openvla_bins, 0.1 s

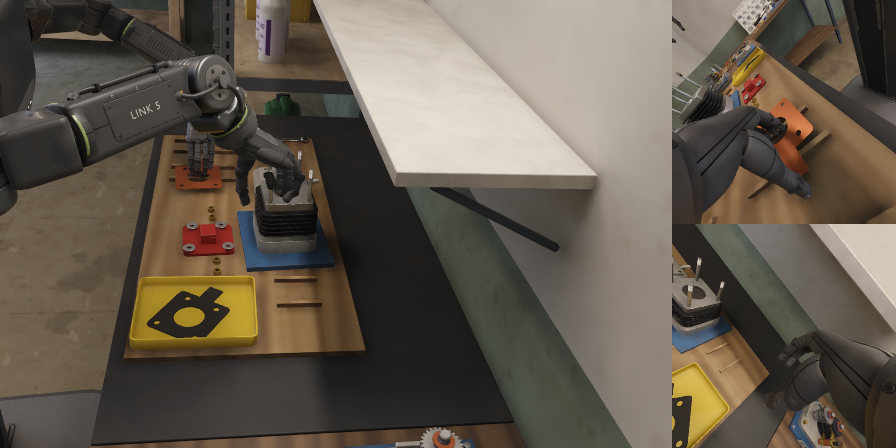R -100 -41 912, -10 84 54, 91 -15 40, 47, tips 13 10 104, 20 68 106, 6 69 105, -8 34 55, -18 33 50. L -330 -145 1497, -10 84 54, -13 -54 83, 76, tips 12 5 105, 18 -83 105, 4 -84 105, -11 -84 102, -23 -84 88. Base. Camera 751, 10 -84 -54

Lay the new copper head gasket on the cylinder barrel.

128 128 128 128 128 128 149 128 128 128 128 128 128 128 128 128 128 128 128 128 128 128 128 126 131 128 128 128 242 128 128 128 128 128 128 128 128 128 128 128 128 128 128 128 128 128 128
